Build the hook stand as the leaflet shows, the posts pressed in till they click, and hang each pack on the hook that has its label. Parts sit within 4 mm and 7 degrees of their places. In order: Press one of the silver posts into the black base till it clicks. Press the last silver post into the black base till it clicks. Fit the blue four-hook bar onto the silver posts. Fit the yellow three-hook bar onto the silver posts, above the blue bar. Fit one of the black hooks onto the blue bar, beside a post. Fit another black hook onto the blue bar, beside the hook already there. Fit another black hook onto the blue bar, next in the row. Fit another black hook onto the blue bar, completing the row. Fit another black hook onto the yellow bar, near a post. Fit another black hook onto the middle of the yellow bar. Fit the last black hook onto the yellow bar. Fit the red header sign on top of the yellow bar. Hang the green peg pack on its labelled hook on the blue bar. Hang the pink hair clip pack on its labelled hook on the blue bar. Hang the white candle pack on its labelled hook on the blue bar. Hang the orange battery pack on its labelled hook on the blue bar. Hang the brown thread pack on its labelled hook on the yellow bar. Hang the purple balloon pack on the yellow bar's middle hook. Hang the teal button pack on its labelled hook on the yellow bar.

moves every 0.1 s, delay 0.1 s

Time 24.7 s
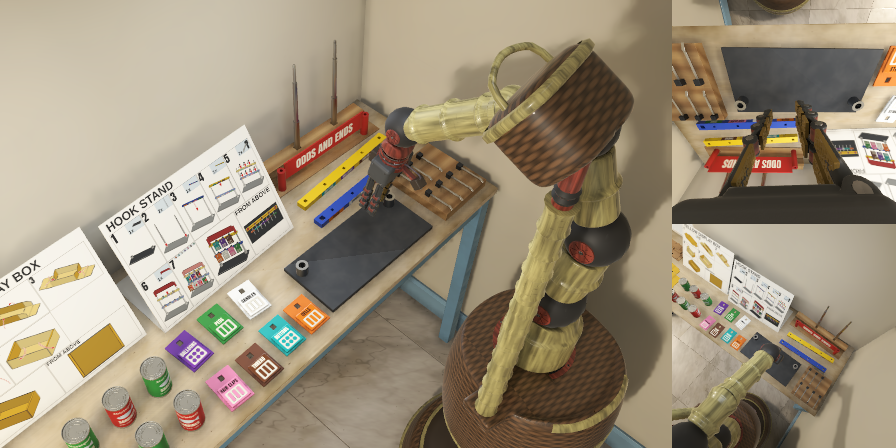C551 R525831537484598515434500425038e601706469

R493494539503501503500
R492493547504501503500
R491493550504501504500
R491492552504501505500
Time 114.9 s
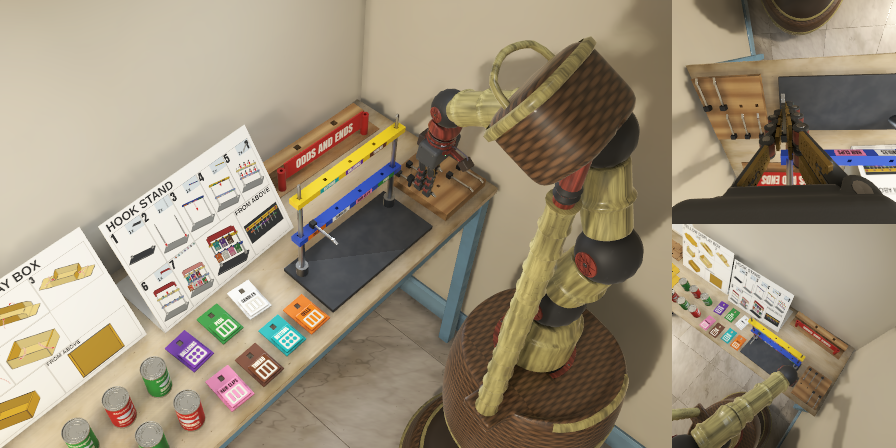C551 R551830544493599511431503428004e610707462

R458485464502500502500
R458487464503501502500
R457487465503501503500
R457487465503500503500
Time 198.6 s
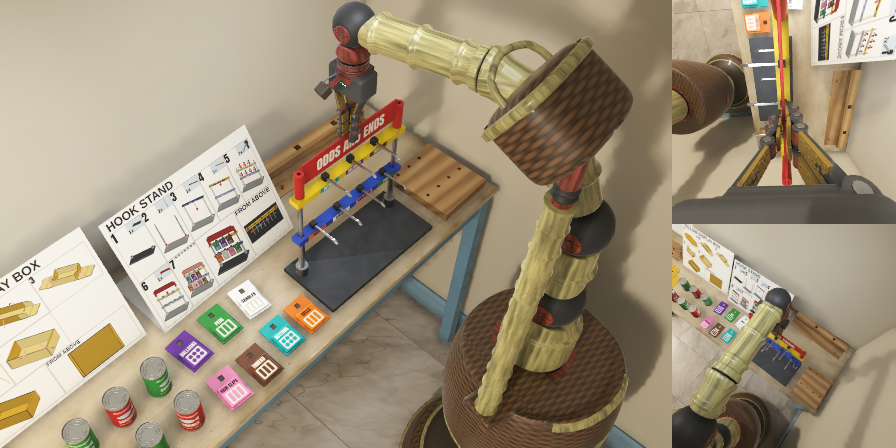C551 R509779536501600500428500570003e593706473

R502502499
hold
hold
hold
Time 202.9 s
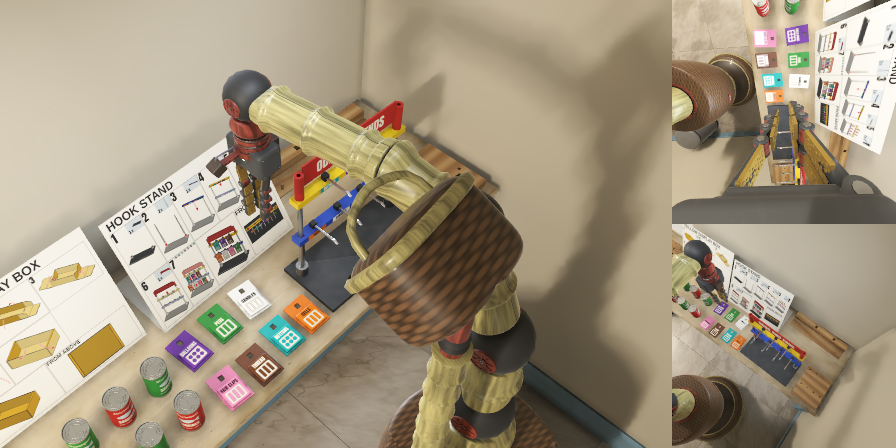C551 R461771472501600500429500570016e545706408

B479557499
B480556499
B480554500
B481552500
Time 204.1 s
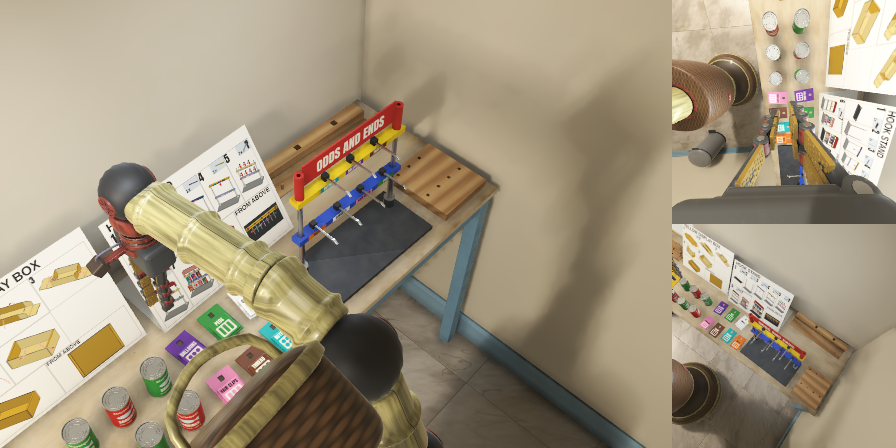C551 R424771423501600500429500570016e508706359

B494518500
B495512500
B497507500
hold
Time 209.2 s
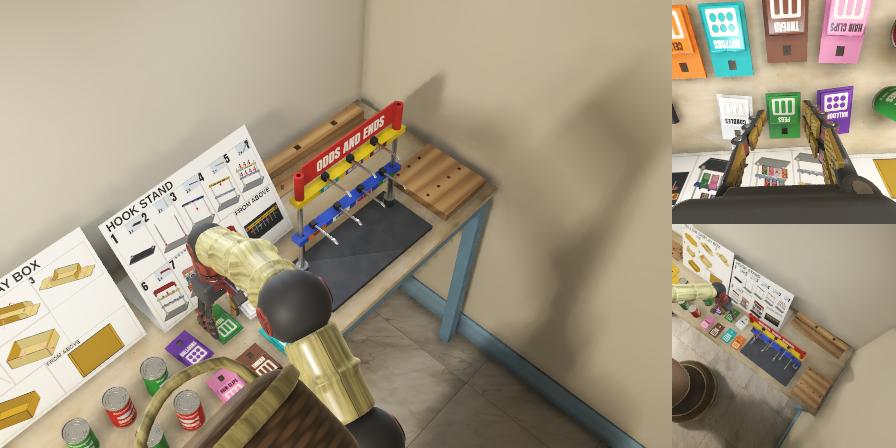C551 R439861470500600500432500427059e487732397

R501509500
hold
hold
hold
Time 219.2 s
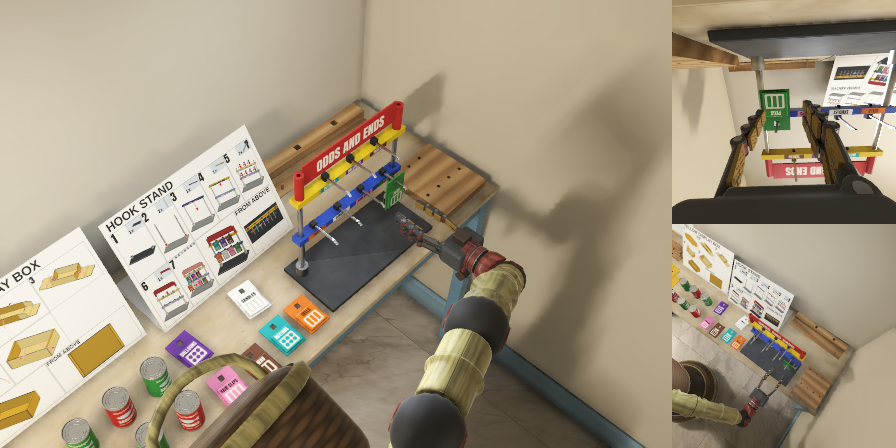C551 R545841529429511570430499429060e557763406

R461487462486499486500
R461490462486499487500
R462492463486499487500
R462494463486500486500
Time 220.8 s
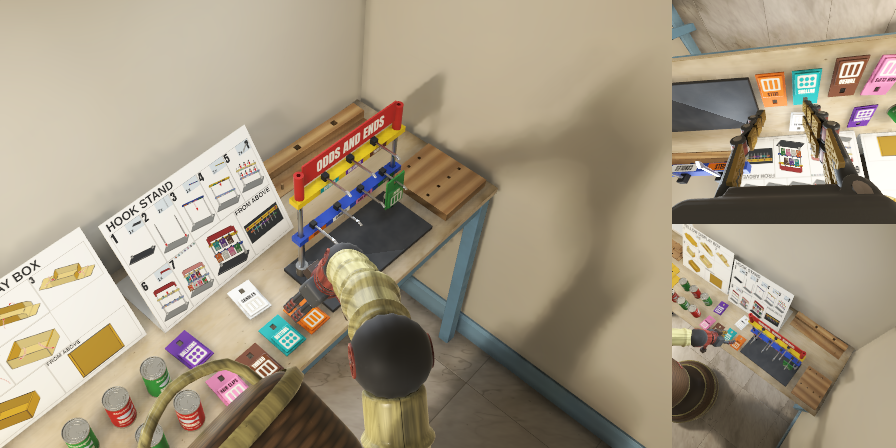C551 R484842468473592527428500431060e519715367

R463510459490500492500
R464511459491500492500
R465511460492500493500
R465512460492500494500
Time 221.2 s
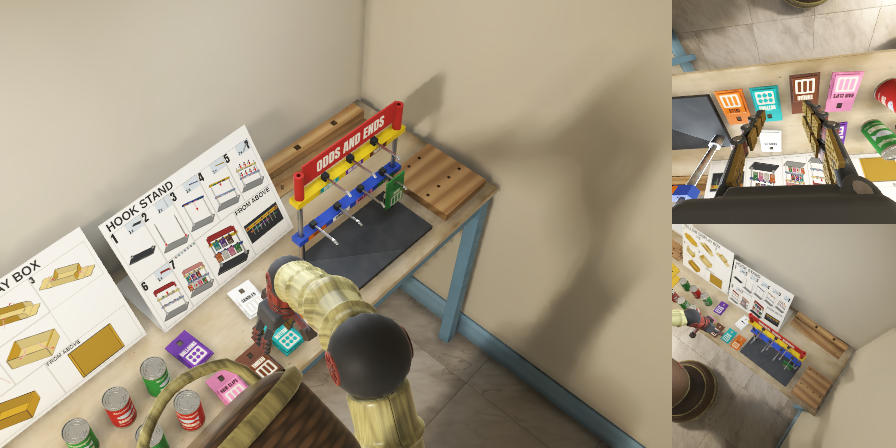C551 R468847451487598514427500431060e512714366

R467511461492500494500
R471510465493500495500
R476508471494500496500
R483505479496500498500
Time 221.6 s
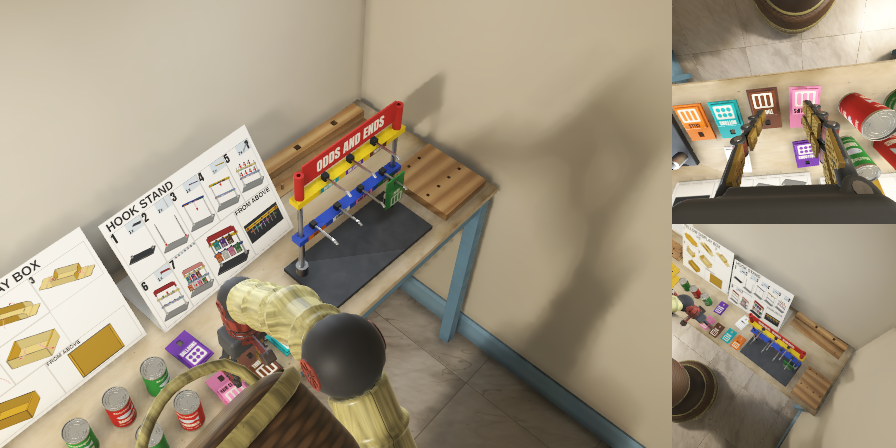C551 R454852435497600504427501431060e504715367

R489503487497500499500
R496500494
hold
hold
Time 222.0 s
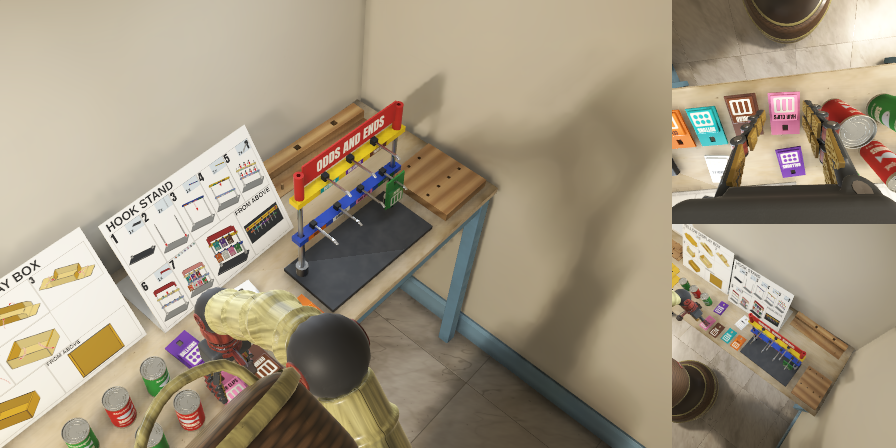C551 R449854429500600500427501431060e500716368

hold
hold
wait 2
R502499500
hold
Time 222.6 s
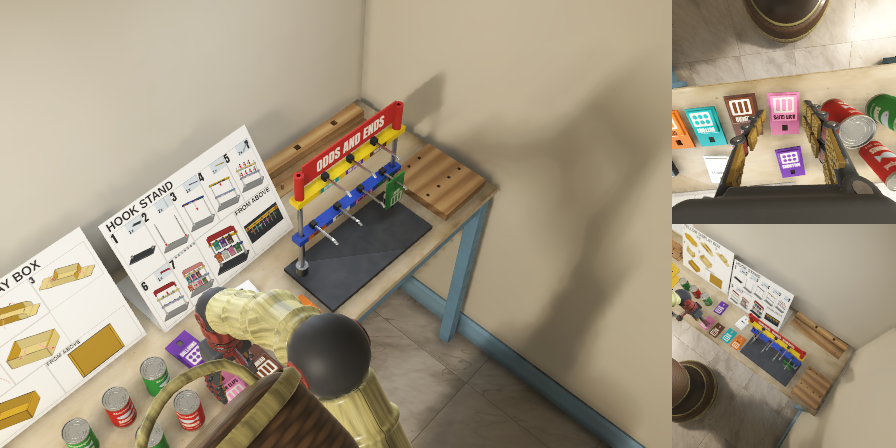C551 R449854429500600500427500431060e500716368

hold
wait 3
R500505501
R499511502
R499516501
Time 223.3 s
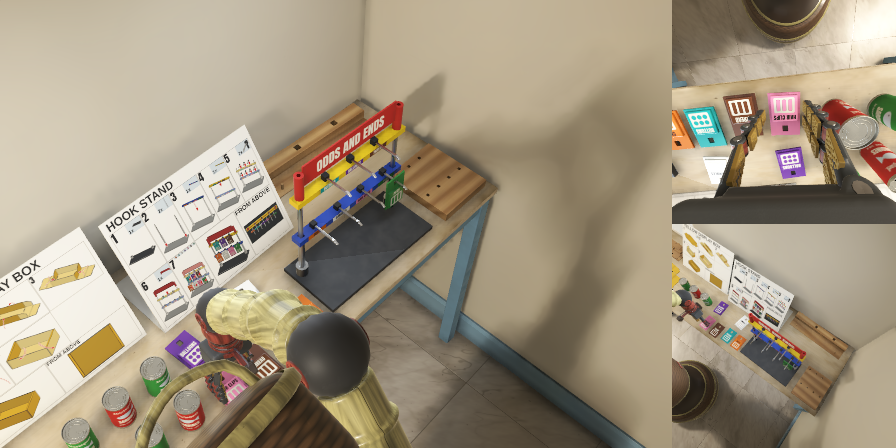C551 R449857429500600500427500431060e499717370

R499517500
R501514499
R501509500
hold
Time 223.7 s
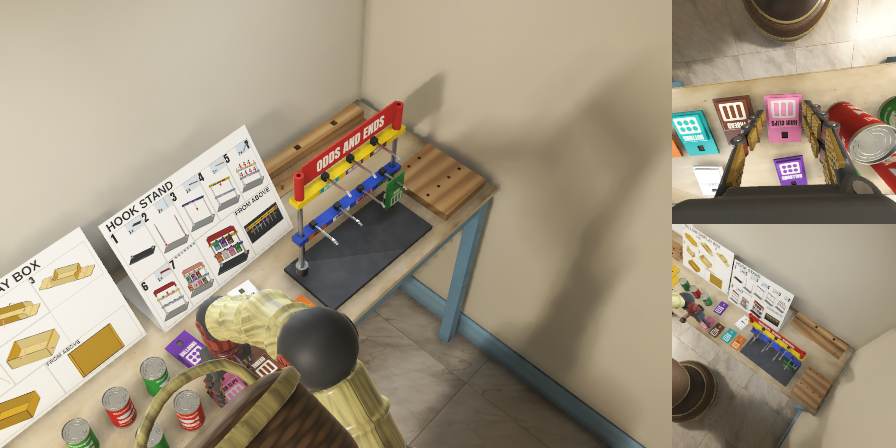C551 R448863429500600500427500431060e496720373

R501500500
hold
hold
R501498500500500500487
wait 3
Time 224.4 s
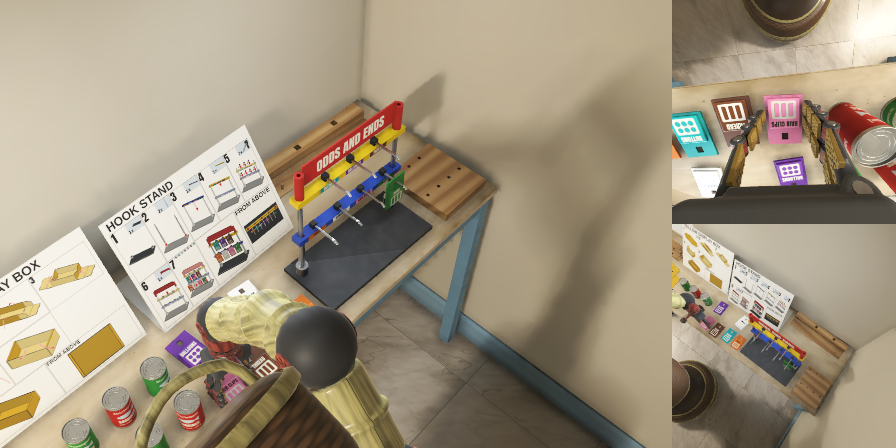C551 R448864429500600500427500431060e496720373

hold
hold
hold
hold
R501494499500500500496
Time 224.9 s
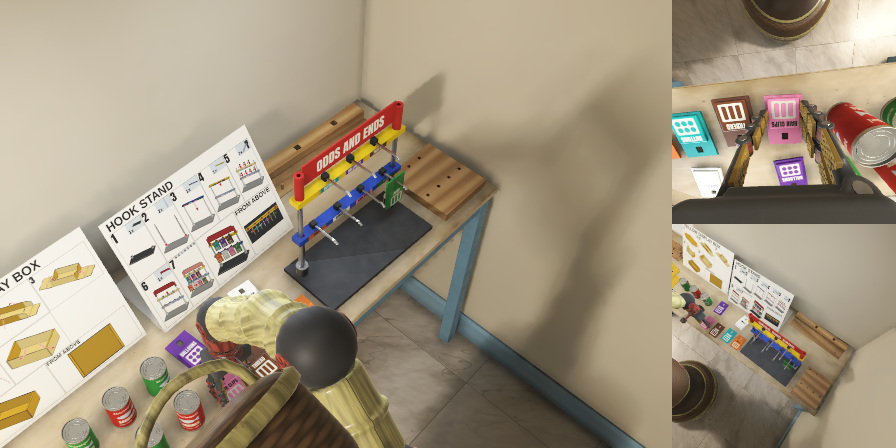C551 R448864429500600500427500431051e496720373

R502485500
R505475504501500502500
R512469511503500504500
R520468521506500506500
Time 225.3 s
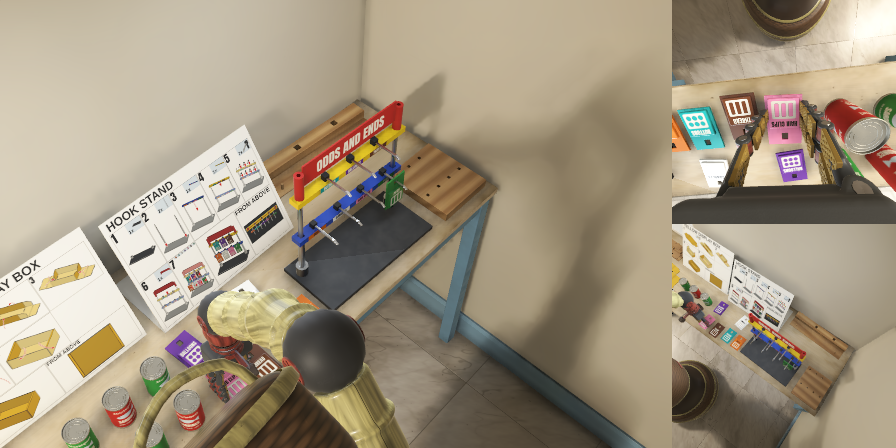C551 R449857430498600501427499431050e499718370

R527469531509499508500
R531471535511500510500
R533472537512500510500
R533472537512500510500
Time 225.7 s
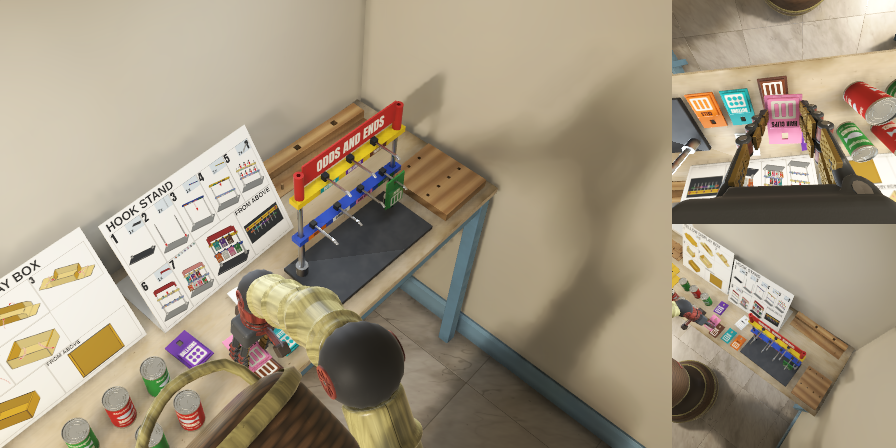C551 R462843445483597516428499431050e513712361

R533472537511500510500
R533472536511500510500
R533473537512500510500
R534474537513500511500
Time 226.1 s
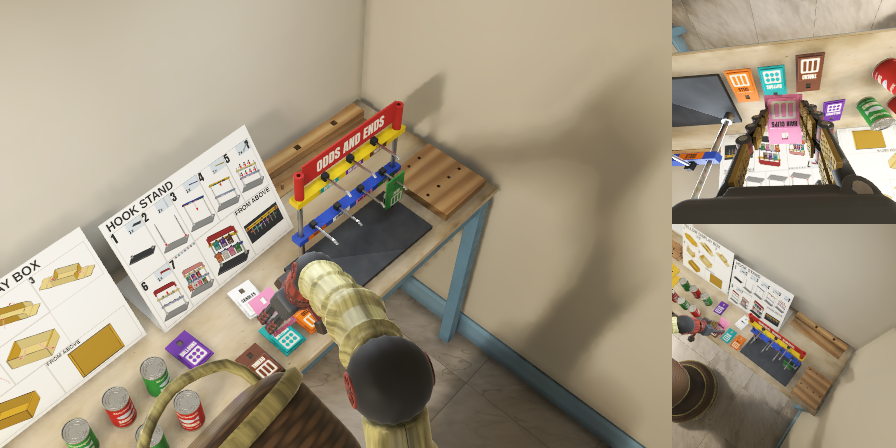C551 R476832462468589531428498430050e520712356

R536477536512500511500
R538480535513500511500e509505507
R540485535513500511500e510506515
R542491534513500512500
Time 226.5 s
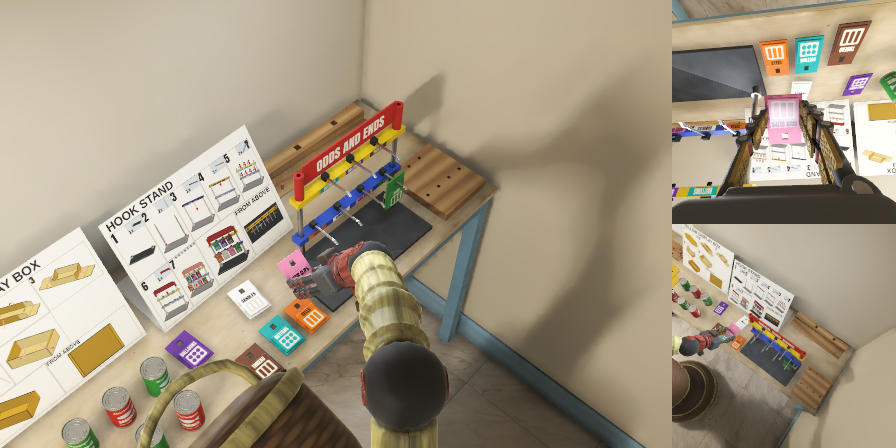C551 R491824477453576546429498430050e525714358

R543494533514499513500
R544496532514500513500
R545500531514500512500
R543505531514500512500
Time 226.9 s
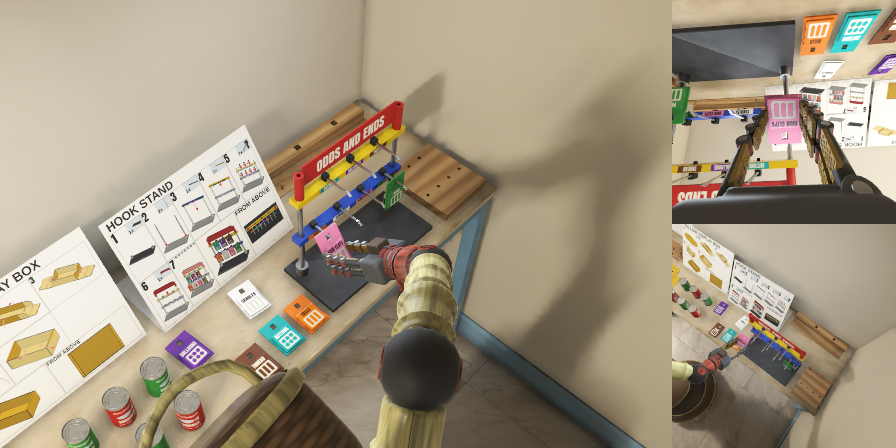C551 R510823491440556558430498429050e532723369

R541509531514500513500
R538515531514500514500
R535520530515500514500
R531525530514501513500
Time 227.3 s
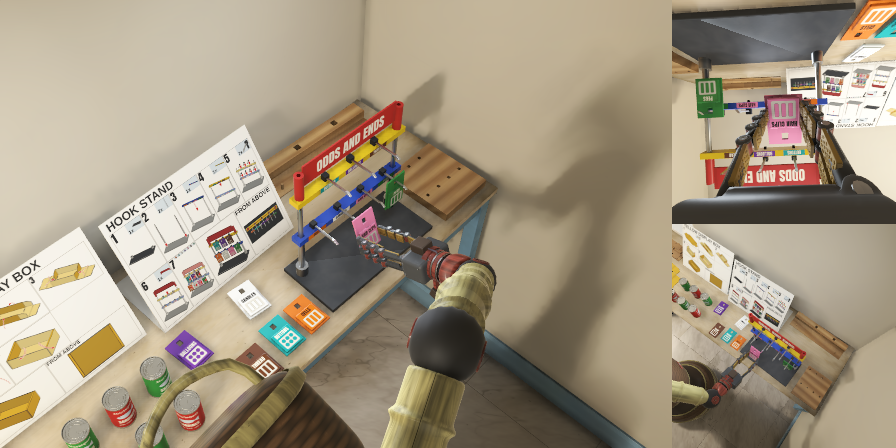C551 R527829505431530566431499428050e545738387

R528529529514501513500
R523528528513500512500
R516525526511500511500
R506517523508500508500
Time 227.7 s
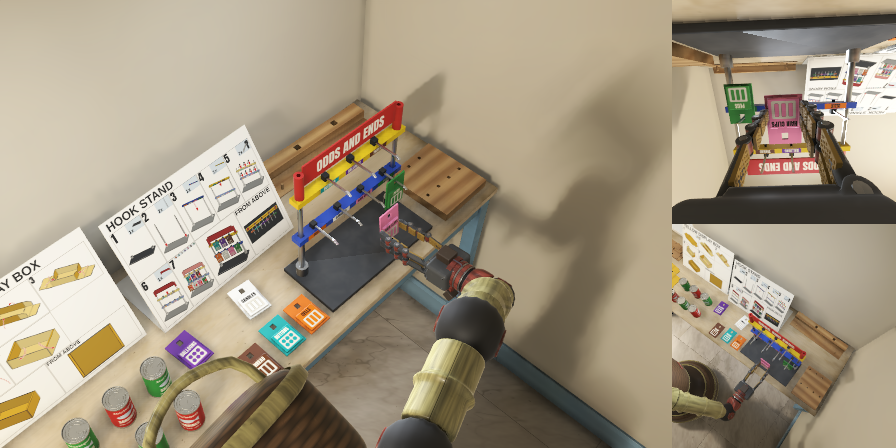C551 R539840518428505569431500428050e557761404

R495508517504500504500
R490501510
R492498503500500500500
hold
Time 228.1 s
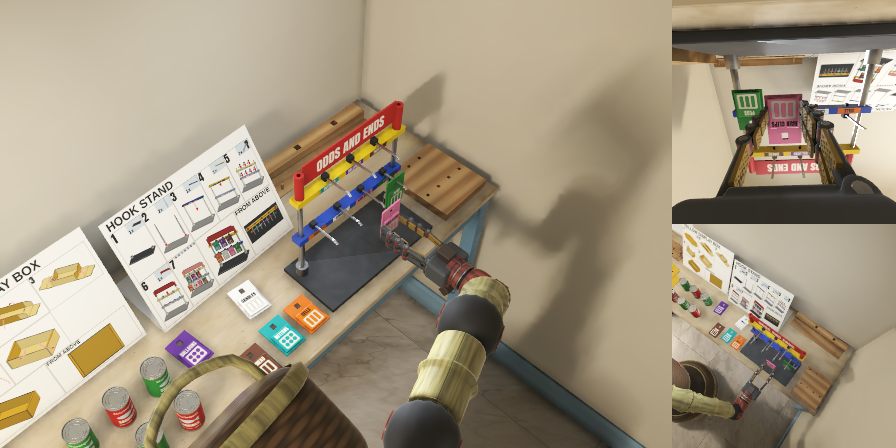C551 R537843523428500570430500428050e557766409

hold
hold
hold
hold
hold
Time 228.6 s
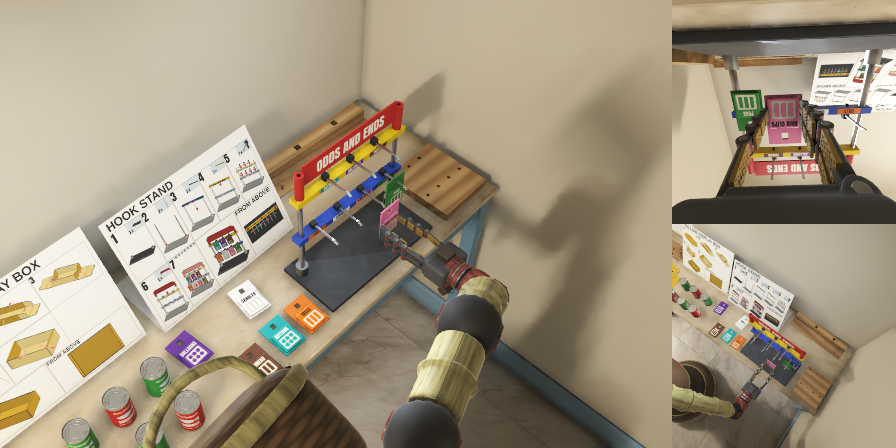C551 R537843523428500570430500428050e557767409

hold
hold
R498498498
hold
hold
R500497498
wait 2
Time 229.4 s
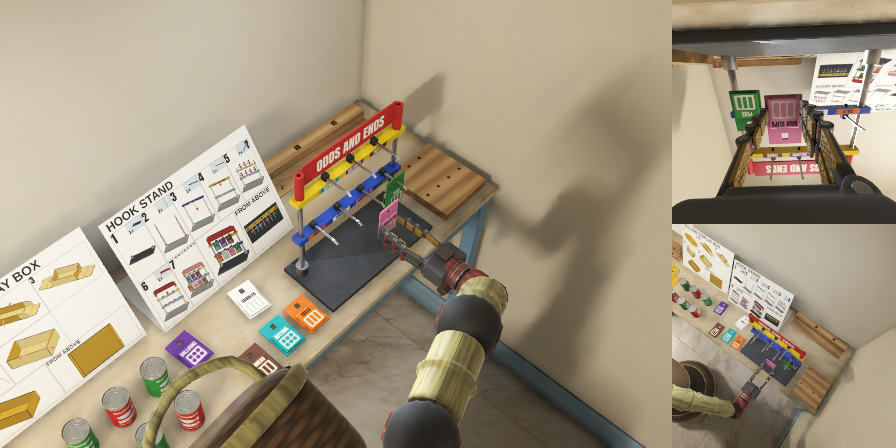C551 R536843523428500570430500428050e557766409

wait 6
R499498500
R497498502501500501500
R496498503
R496498503
R496497502
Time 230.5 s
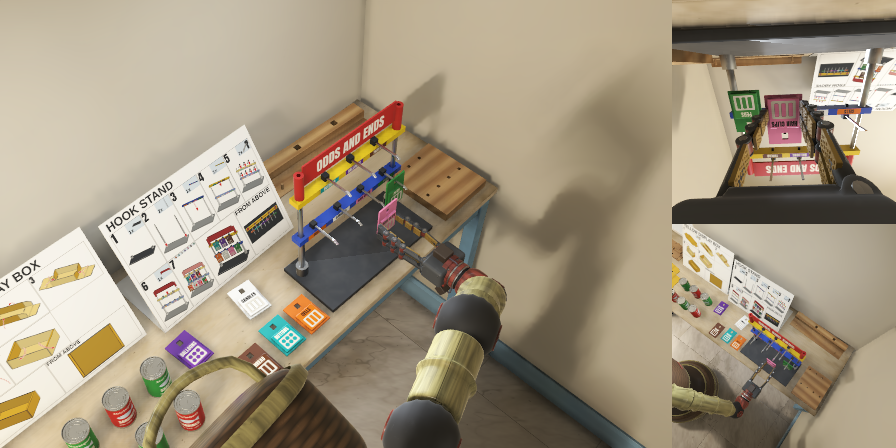C551 R535843524428499569431500428050e556767410

R496497502
R496497502
R496497503
R496496503
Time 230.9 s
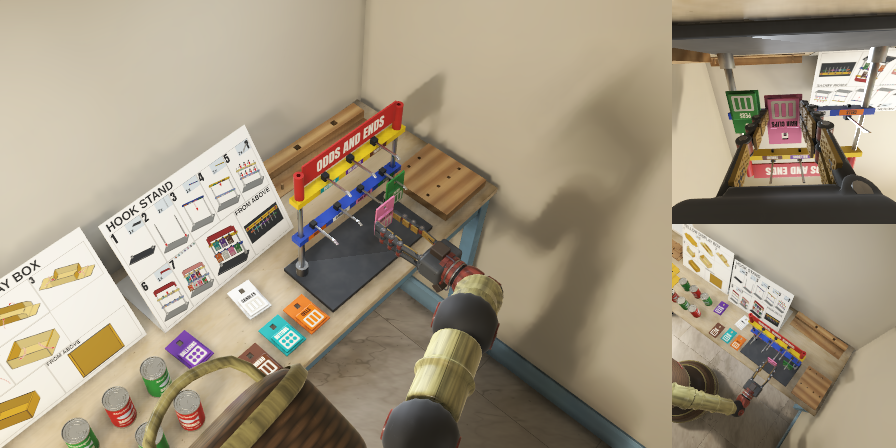C551 R534843526428499569430500428050e555767411

R495496502
R495496502
R496497502
R496498502
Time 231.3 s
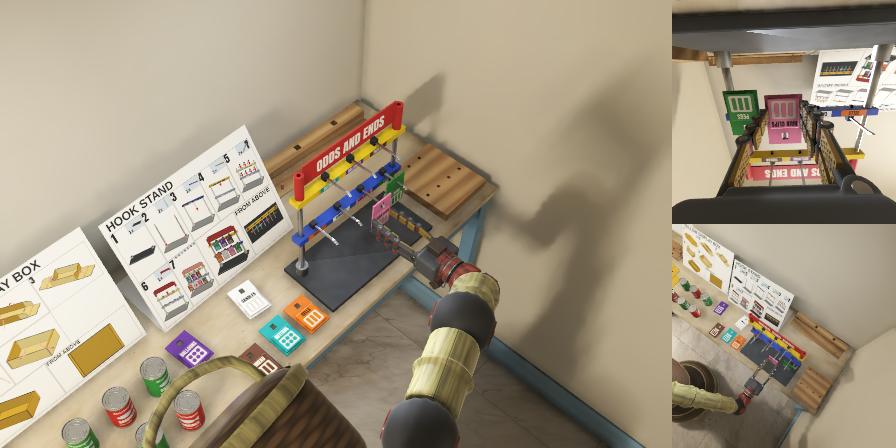C551 R532842528428499569431500428050e554767411

R496499502
R496498503
R496498503
R495499503
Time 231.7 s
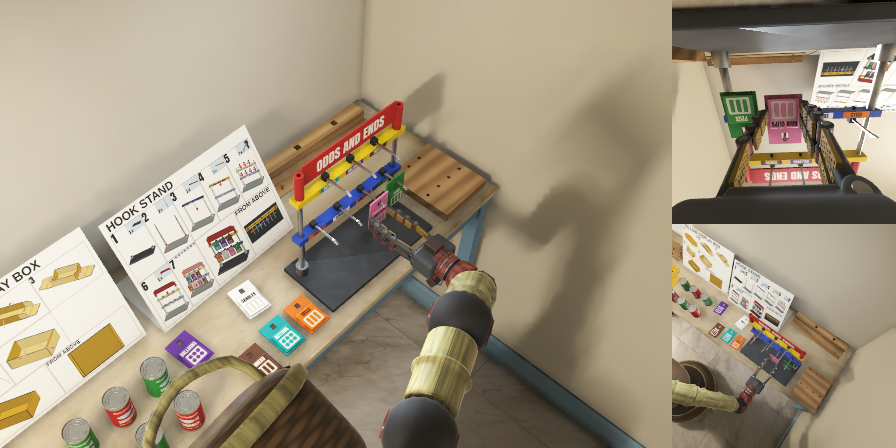C551 R531842529428499569431500428050e554768412

R495499503
R496499503
R496499502
R496499502
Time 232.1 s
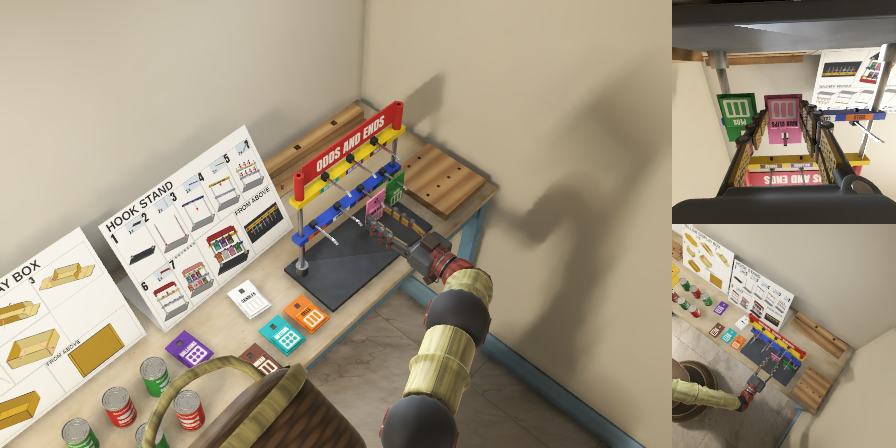C551 R529843531428499569431500428050e553769413

R497499501
R498499500
hold
R500497499
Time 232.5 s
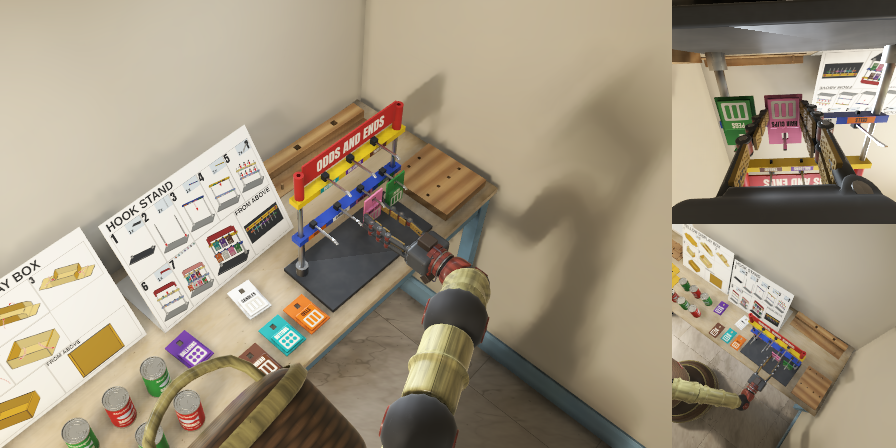C551 R527843532428499569431500428050e552769414

R500497499
hold
R500498499500500500510
hold
hold
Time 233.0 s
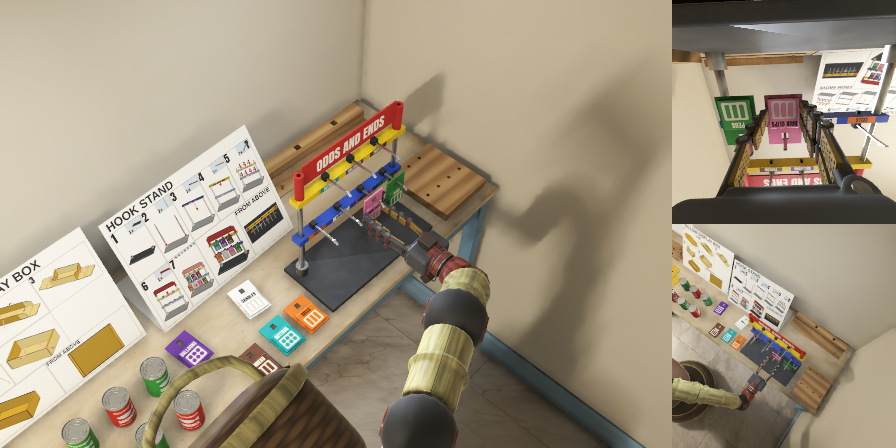C551 R527843532428499569431500428050e552769414

hold
hold
hold
R500498498
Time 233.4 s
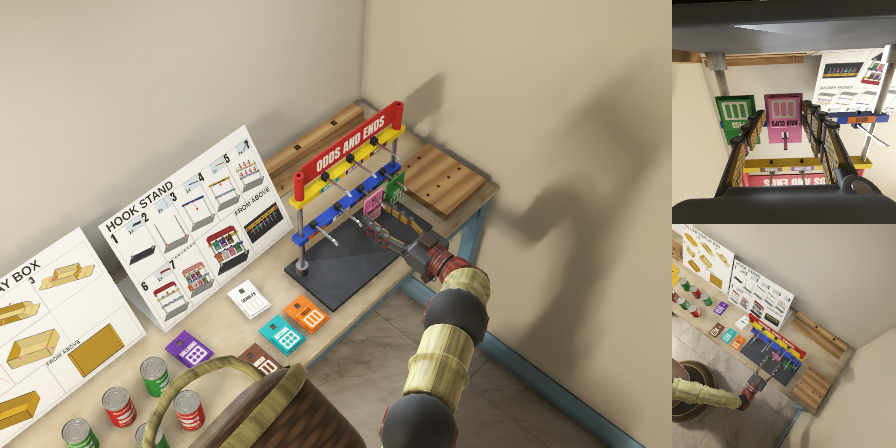C551 R528843532428499569430500428060e552769414

R505498493
R512498486
R518497476499500499500
R520497469496500497500
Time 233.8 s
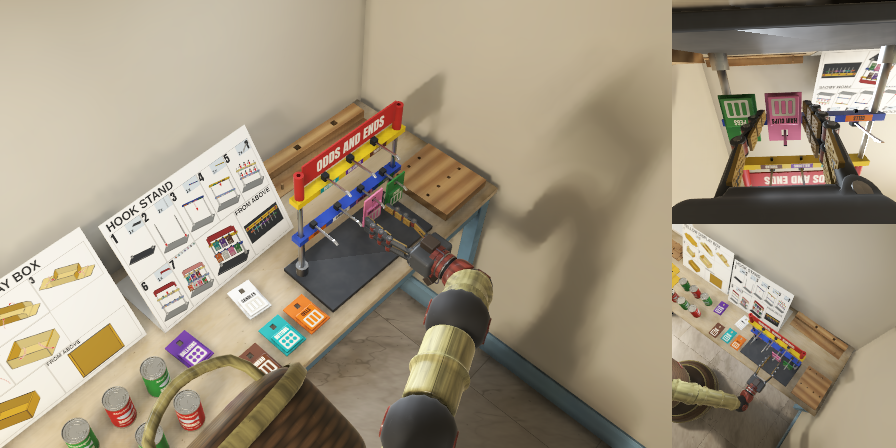C551 R531843528428499570430500428060e555767411

R509494470492501493500
R492491475489501489500
R480490480487500487500
R478491481486500487500
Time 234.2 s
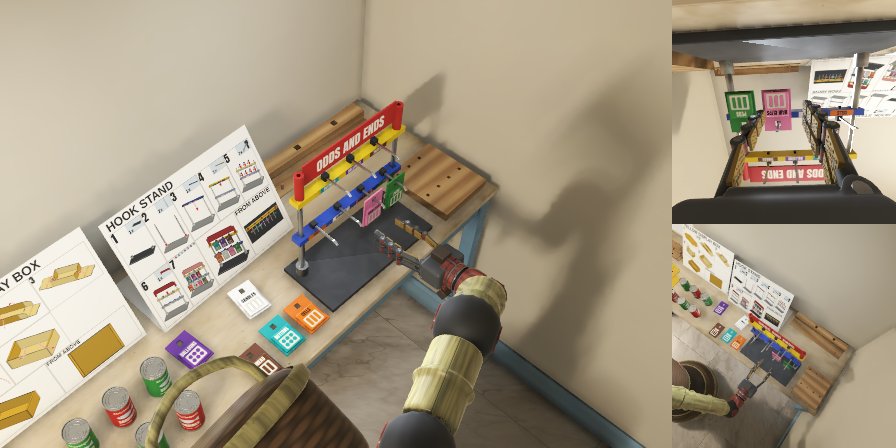C551 R532841517430516570429499429060e551753400

R478493482486501487500
R477494481486501487500
R474496480485500487500
R472498480485500487500
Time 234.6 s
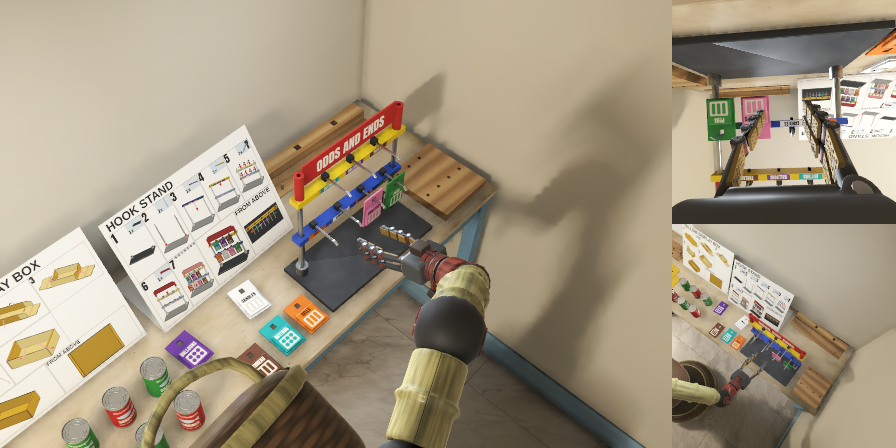C551 R523839509437543565428498431060e541738389

R471501480486501487500
R469503479486501487500
R467505479486500487500
R466505480486500487500
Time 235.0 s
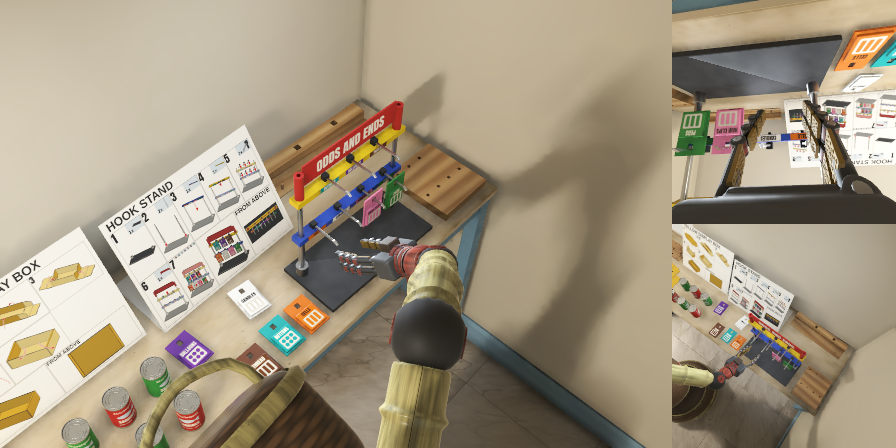C551 R510841501448566554427498432060e531728382

R465507480486501488500
R463507482486501488500
R460508484486501487500
R458509486486501487500
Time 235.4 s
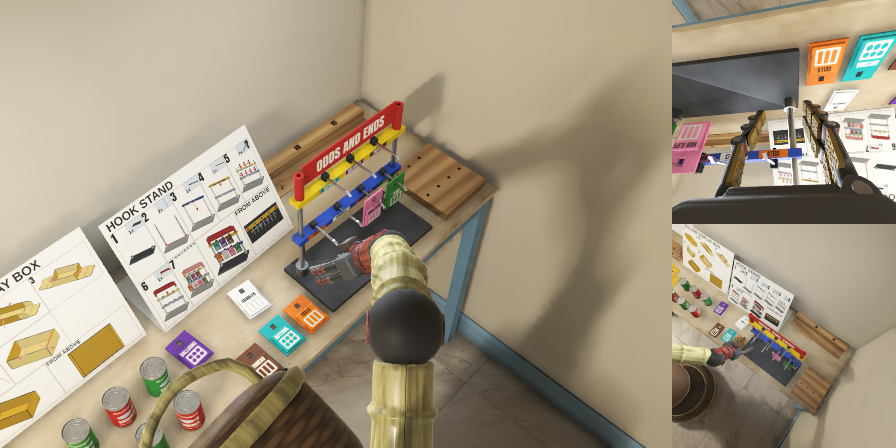C551 R495844493463584539425498433060e522721384

R456509487485501488500
R455510489485501488500
R454510491486501487500
R454511491487501488500
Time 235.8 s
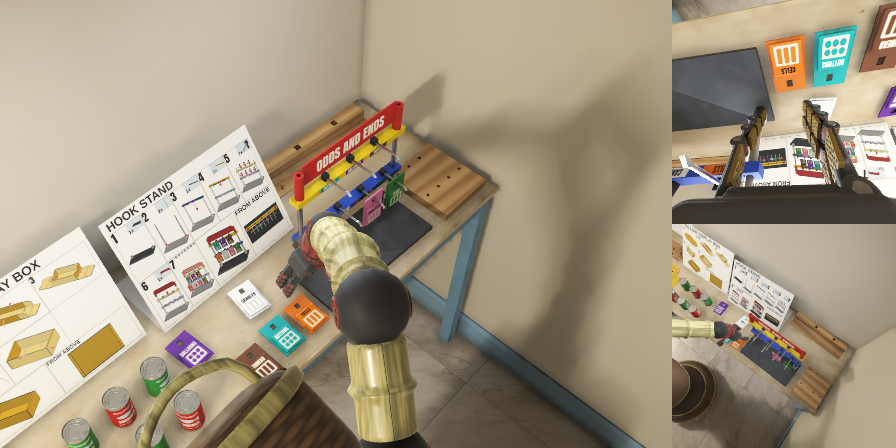C551 R476849489481596521424499435060e509722393

R457509493488501489500
R463507494489501491500
R473505495492501493500
R482503496495501496500
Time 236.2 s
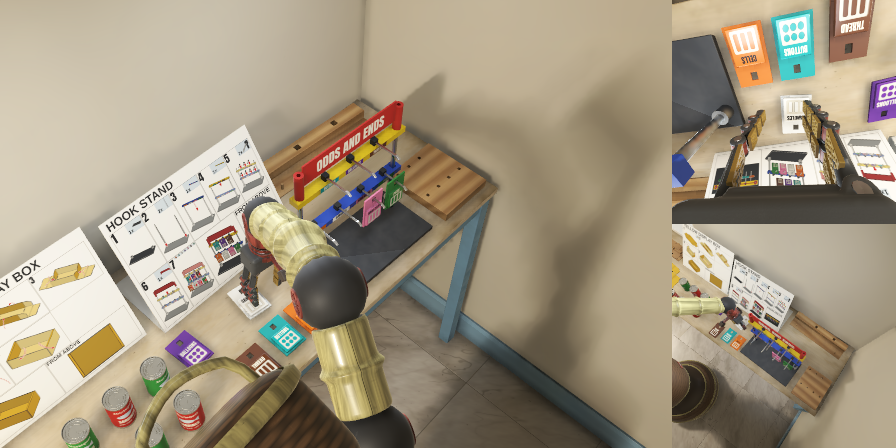C551 R460853486495600505424500436060e499728400

R491501497497500498500
R497499499
hold
hold
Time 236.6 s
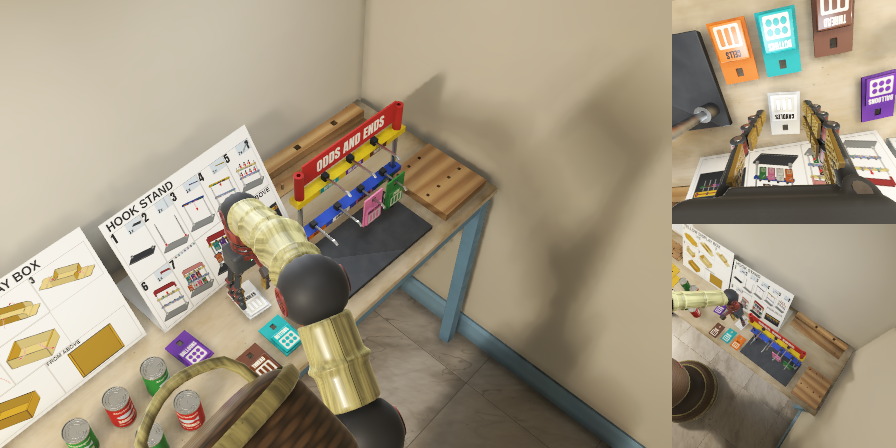C551 R454854486500600500423500436060e494732403

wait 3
R502498500
hold
hold
R501499499
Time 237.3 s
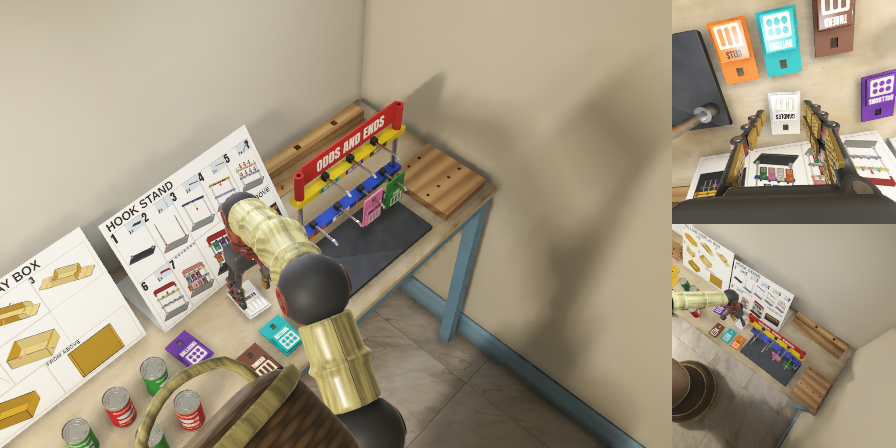C551 R455854486500600500423500436060e494732403

hold
hold
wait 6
R499504500
R498511501500499500500
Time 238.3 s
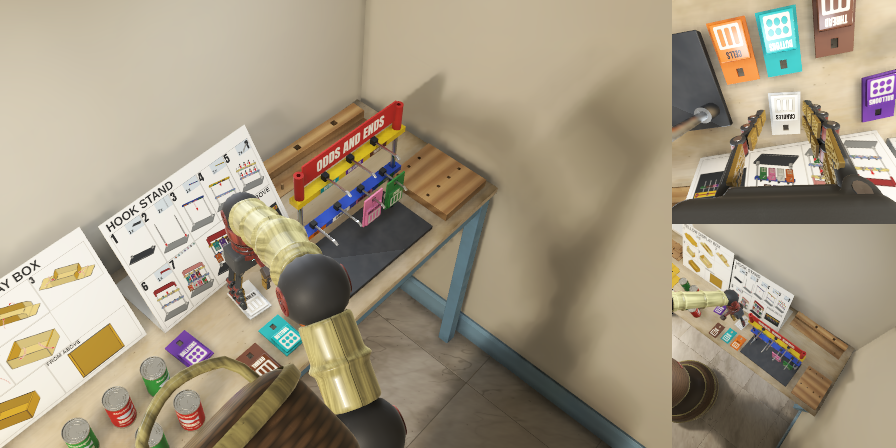C551 R455855486500600500423500436060e494732404

R498517501
R499517501
R500513499
R501508499
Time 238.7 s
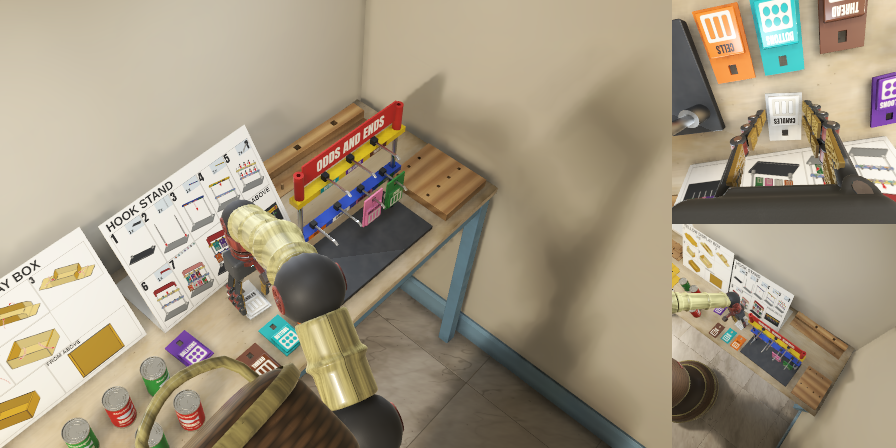C551 R454862486500600500424500435060e493735406

R501504499
hold
hold
hold
R501498499500500500487
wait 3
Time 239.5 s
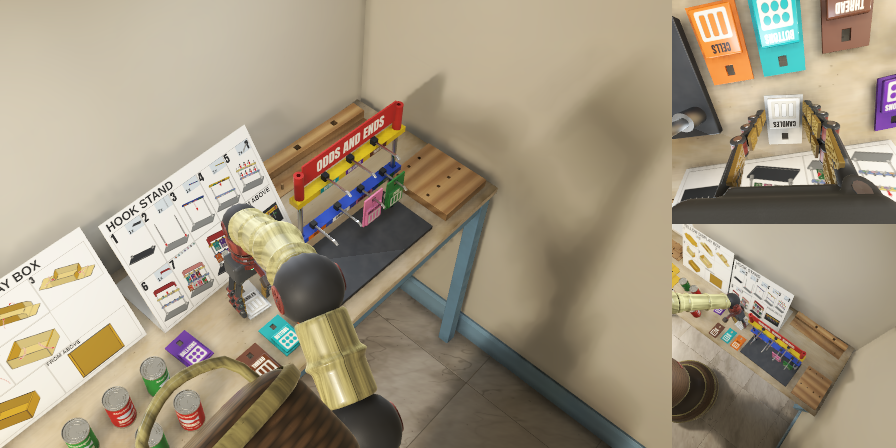C551 R454864486500600500424500435060e492736407

hold
hold
hold
hold
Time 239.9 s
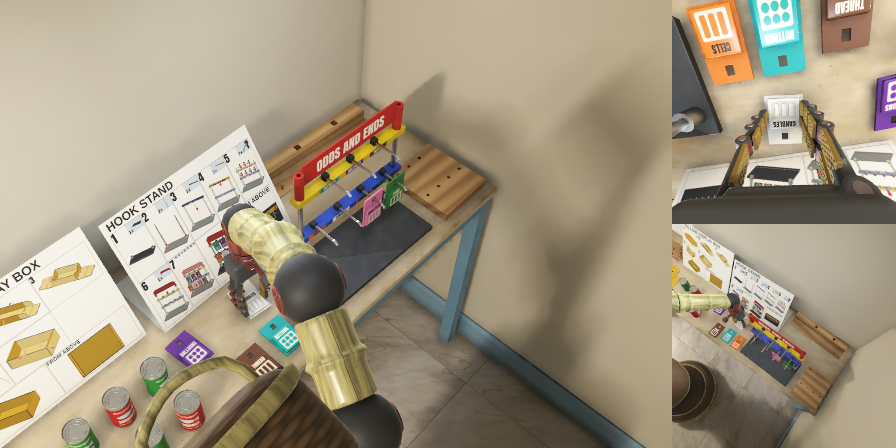C551 R454864486500600500424500435051e492736407

R501493499500500500496
R501484499
R504473499502500502500
R510466496504500504500
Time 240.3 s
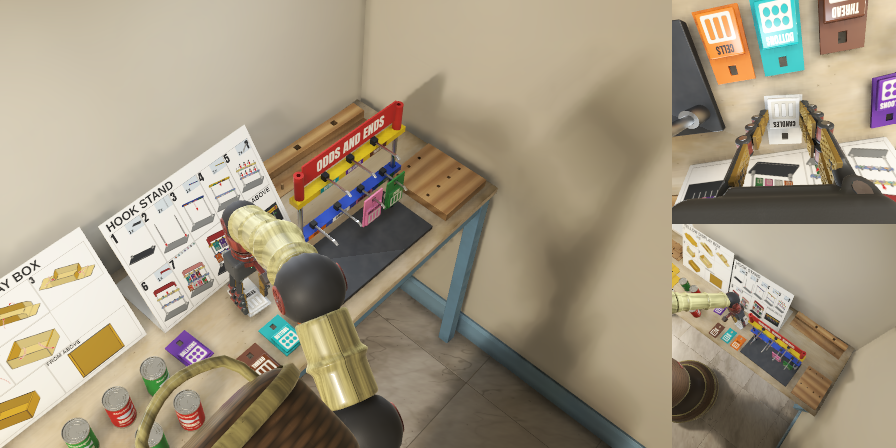C551 R454860486500600500424500435050e493735406

R521463494506499506500
R533464493510499509500
R543473494512499512500
R550486497513499513500
